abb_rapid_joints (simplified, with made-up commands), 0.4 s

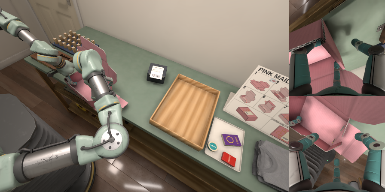R joints 87 37 -72 107 -126 107 -59, 513 -114 139, 17 27 -95, 9 -96 -25, 103, tips 0 -60 147, 52 30 147, -52 30 147. L joints 106 27 -117 115 -133 87 166, 519 140 47, 36 13 -93, -20 98 6, 85, tips 0 51 147, 44 -25 147, -44 -25 147. Torso joints 270. Base. Camera 296 -547 680, 50 33 -80, 63 -77 7
T_ROB_R: MoveAbsJ [86.7,37.5,-71.7,107.4,-125.8,106.9,-58.5], v10, fine, tool0;
T_ROB_R: g_MoveTo 103.3;
T_ROB_R: Set_thumb [0.0,-59.9,146.7];
T_ROB_R: Set_index [51.7,29.5,146.7];
T_ROB_R: Set_middle [-51.5,29.6,146.7];
T_ROB_L: MoveAbsJ [105.8,27.5,-116.5,114.6,-133.1,87.4,165.8], v10, fine, tool0;
T_ROB_L: g_MoveTo 85.1;
T_ROB_L: Set_thumb [0.0,50.5,146.7];
T_ROB_L: Set_index [43.5,-25.1,146.7];
T_ROB_L: Set_middle [-44.1,-25.4,146.7];
Set_torso [270.1];
Set_base [0.0,0.0,0.0];

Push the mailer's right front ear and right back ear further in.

T_ROB_R: MoveAbsJ [86.7,37.5,-71.7,107.3,-125.8,106.9,-58.6], v10, fine, tool0;
T_ROB_R: g_MoveTo 97.7;
T_ROB_R: Set_thumb [0.0,-55.9,146.7];
T_ROB_R: Set_index [47.7,27.5,146.7];
T_ROB_R: Set_middle [-47.5,27.6,146.7];
T_ROB_L: MoveAbsJ [105.4,27.3,-115.8,111.7,-128.8,86.4,160.9], v30, fine, tool0;
T_ROB_L: g_MoveTo 78.9;
T_ROB_L: Set_thumb [0.0,45.5,146.7];
T_ROB_L: Set_index [39.5,-23.1,146.7];
T_ROB_L: Set_middle [-40.1,-23.3,146.7];
Set_base [-0.1,0.1,0.0];
